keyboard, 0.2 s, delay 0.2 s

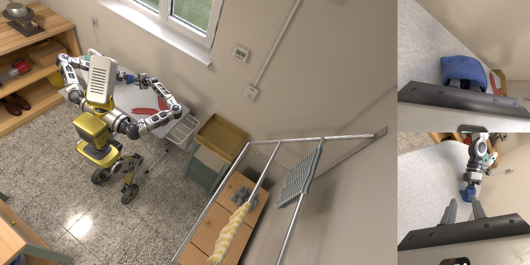R -280 1161 1259, -67 54 50, -21 -79 58, 33. L -352 1283 1415, 81 49 33, 59 -67 -45, 13. Base. Camera 2195, 14 80 58, 98 -18 0

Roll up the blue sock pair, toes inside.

R> a8 f4 w14 k3 e1 j1 L> x4
